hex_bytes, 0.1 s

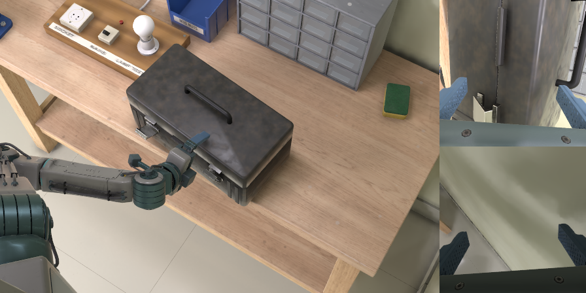R 100 1038 -148, 68 73 11, 34 -17 -93, 110. L -105 1401 698, 44 58 69, 38 -81 44, 110. Camera 1564, -3 89 46, 100 3 0

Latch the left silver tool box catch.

7FC8057FE80080080000077C8207F37F67F67FE000
